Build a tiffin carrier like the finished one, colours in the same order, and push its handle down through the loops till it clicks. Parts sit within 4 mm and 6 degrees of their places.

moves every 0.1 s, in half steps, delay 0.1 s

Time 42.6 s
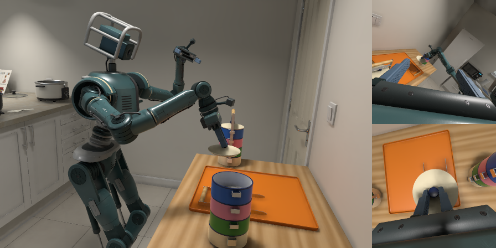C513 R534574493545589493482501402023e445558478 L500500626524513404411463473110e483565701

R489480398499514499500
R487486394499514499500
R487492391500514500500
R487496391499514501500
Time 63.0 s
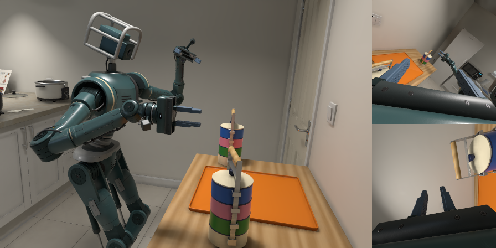C513 R508542456597501475500600501030e387574469 L500500626524513404411463473110e483565701

hold
hold
hold
hold
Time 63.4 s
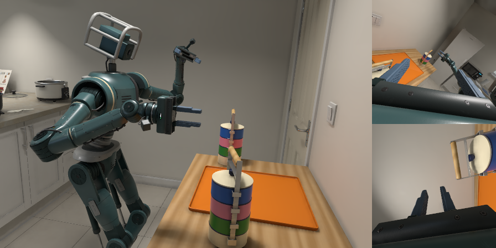C513 R508542456597500475500600501030e387574469 L500500626524513404411463473110e483565701

done
